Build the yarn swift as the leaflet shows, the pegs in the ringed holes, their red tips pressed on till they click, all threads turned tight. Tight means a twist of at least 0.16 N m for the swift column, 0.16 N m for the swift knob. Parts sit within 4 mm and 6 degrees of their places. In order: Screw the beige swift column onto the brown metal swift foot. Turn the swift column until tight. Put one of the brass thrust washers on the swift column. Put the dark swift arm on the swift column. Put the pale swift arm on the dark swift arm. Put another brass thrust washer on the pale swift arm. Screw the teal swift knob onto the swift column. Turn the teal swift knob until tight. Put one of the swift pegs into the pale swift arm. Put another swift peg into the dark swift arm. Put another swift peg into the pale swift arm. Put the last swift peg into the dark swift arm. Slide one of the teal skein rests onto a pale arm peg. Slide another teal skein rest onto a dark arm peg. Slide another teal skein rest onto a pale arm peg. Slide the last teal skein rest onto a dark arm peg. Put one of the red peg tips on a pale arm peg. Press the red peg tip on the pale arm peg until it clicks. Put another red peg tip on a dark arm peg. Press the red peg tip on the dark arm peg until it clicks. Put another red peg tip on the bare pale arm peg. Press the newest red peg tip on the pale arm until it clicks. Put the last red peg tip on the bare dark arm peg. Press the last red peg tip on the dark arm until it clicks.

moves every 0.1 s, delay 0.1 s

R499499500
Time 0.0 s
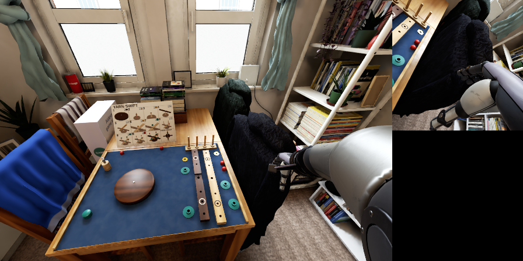C536 R569599325500600500524500597081t513490603i518589604m503590605r489590602e529516251 E514536

B501502503
B503506511
B505511523
B507517534
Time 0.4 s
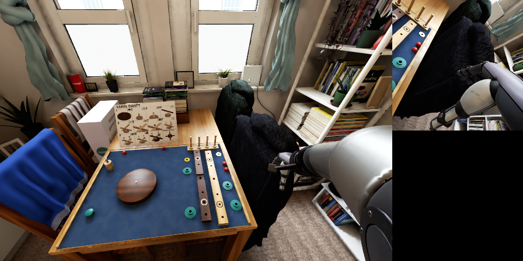C535 R569599325500600500524500597081t513490603i518589604m503590605r489590602e530516250 E514536

B510523544
B512528553
B513532562
R499500500 B514535568
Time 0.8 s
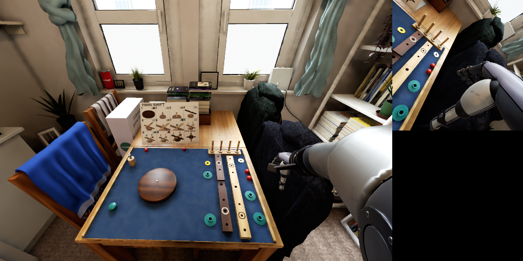C536 R569599325500600500524500597081t513490603i518589604m503590605r489590602e531516248 E514536

B515538572
B516539576
B516540577
B515540577
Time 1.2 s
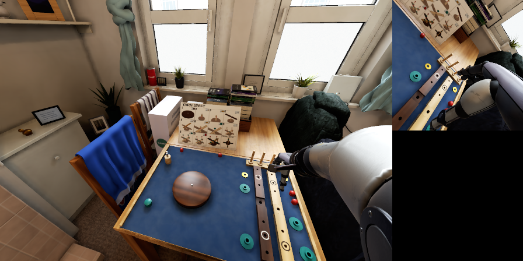C536 R569599325500600500524500597081t513490603i518589604m503590605r489590602e532516248 E514536

B515539575
B515536571
B514534565
B512530558
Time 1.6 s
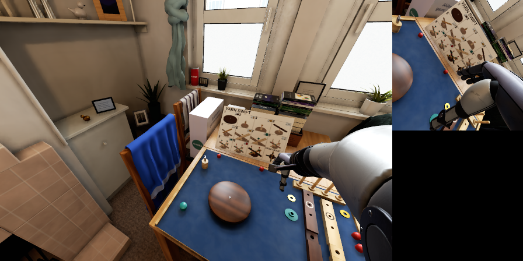C536 R569599325500600500524500597081t513490603i518589604m503590605r489590602e529516250 E514536

B510525550
B509520540
B507515529
B504510518
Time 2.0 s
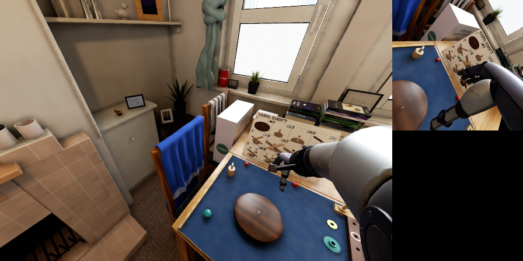C536 R570599325500600500524500597081t513490603i518589604m503590605r489590602e530516250 E514536

B502504508
hold
hold
hold
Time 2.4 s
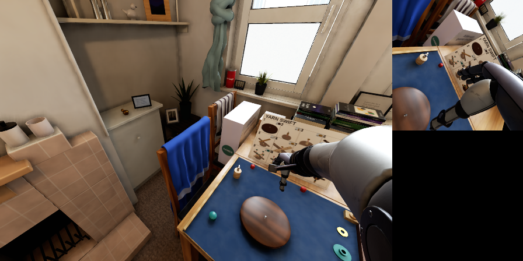C536 R569599325500600500524500597081t513490603i518589604m503590605r489590602e529516251 E514536

hold
hold
E500495
E500479
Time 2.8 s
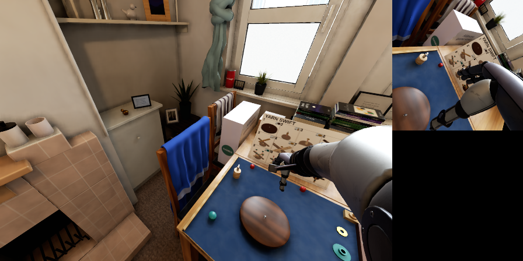C535 R569599325500600500524500597081t513490603i518589604m503590605r489590602e529516250 E514536

E500455
E484443
E442458
E398478
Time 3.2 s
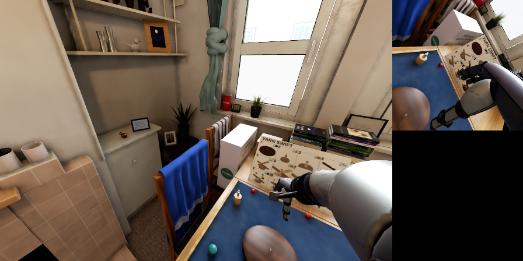C524 R562603329500600500517500599081t513490603i518589604m503590605r489590602e528520252 E510524

E364493
E344498
E334499
E331499
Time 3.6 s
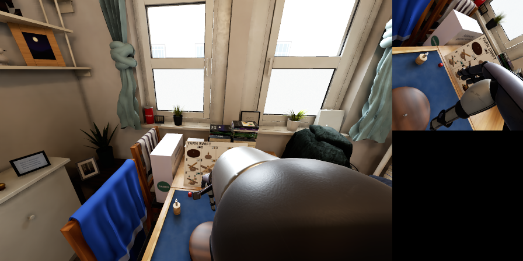C523 R490604345500600500455500589081t513490603i518589604m503590605r489590602e508521262 E473523

E375540
E428585
E471613
E491612
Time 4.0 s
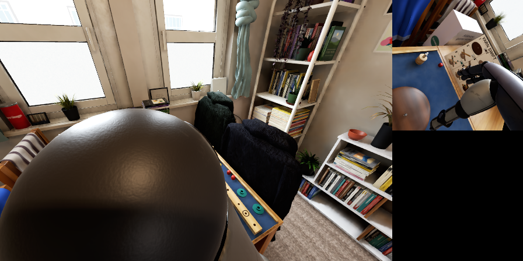C542 R442596331500600500422500562081t513490603i518589604m503590605r489590602e493514264 E449542

E498593
E499566
E500538
hold
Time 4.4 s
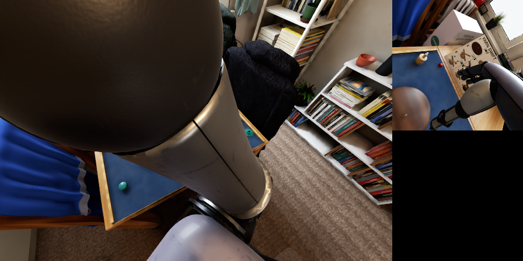C558 R442591334500600500421500562081t513490603i518589604m503590605r489590602e493508267 E448558

hold
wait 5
Rr500498500
Ri501500500m501500500r500479500
Ri502500500r501453487
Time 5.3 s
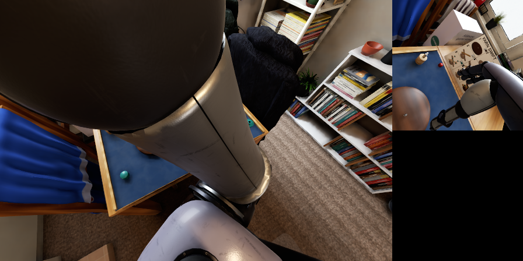C559 R442591335500600500422500562081t513490603i518589604m503590605r489588602e493508268 E448559

Rm502500500r502449465
Rr502466454
Rr501489468
Rr501498485
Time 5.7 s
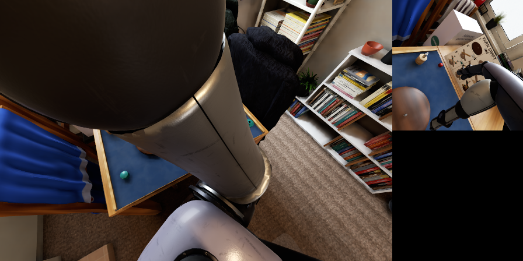C559 R442591335500600500422500562081t513490603i520589604m505590605r491534564e493508268 E448559

Rr500500495
hold
R495501500501499500500
R485503502502496501500
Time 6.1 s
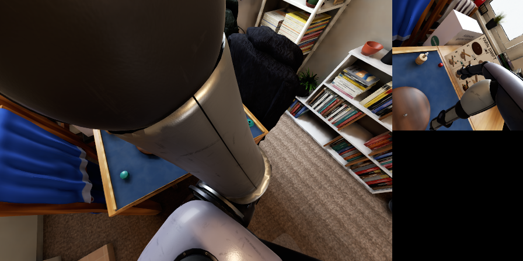C559 R442591335500600500421500562081t513489603i520589604m505590605r491534556e493508268 E448559

R470507504504493502500e490506516
R455511505506489503500e484510523
R442517505508487504500e479515530
R432522504509487506500e476520538
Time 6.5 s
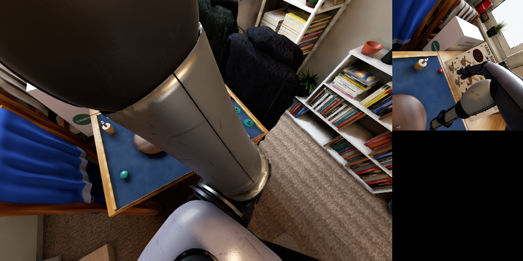C559 R427595337497600507415494552081t513489603i520589604m505590605r491534555e487511275 E448559

R427527503509489507500e475527544
R427531503508491507500
R432535504505495506500e476541550
R442538506502499504500e478547548
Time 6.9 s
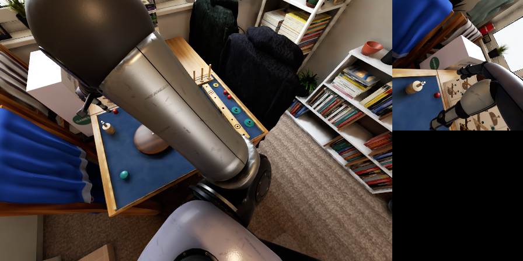C559 R404605338489598514410484540081t513489603i520589604m505590605r491534555e478523291 E448559

R453541509499503501500e480552544
R466544512497506498500e483554538
R479546514494507496500e486554531
R490545514493507494500e490551525
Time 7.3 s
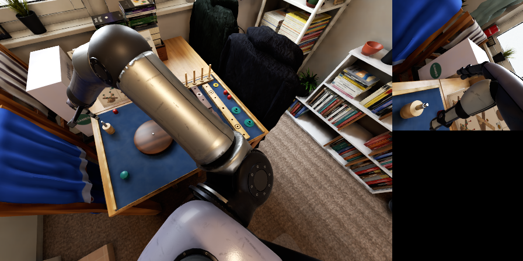C559 R388620341490599513412485544081t513489603i520589604m505590605r491534555e472542306 E448559

R499542513491507494500e495545520
R504536511492505494500e498538515
R506527508493504496500
R505517504495502497500
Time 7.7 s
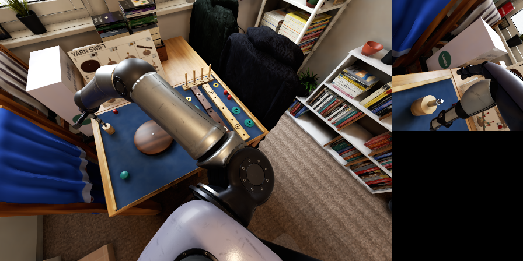C559 R388635345498600503415497552081t513489603i520589604m505590605r491534555e471556312 E448559

R503508502
hold
hold
hold
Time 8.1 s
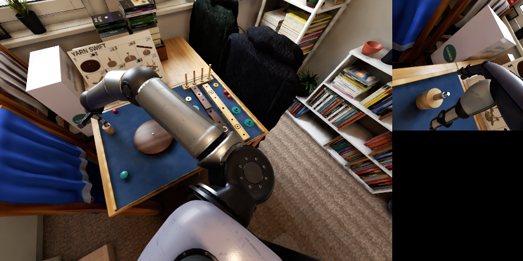C559 R389639347500600500415500553081t513489603i520589604m505590605r491534555e471559313 E448559

hold
hold
R500498498
R501497497
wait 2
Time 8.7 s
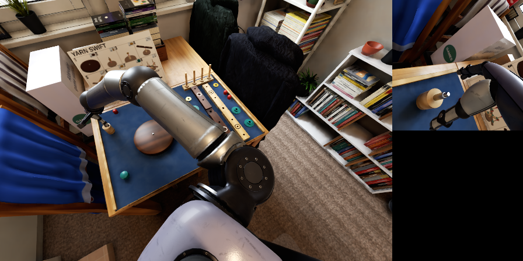C559 R389638346500600500415500553081t513489603i520589604m505590605r491534555e471558313 E448559

R500499499
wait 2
R500505499t500506501i500491501m500493500
R500511499t500512501i500485501m500488500
R501517499m500488500
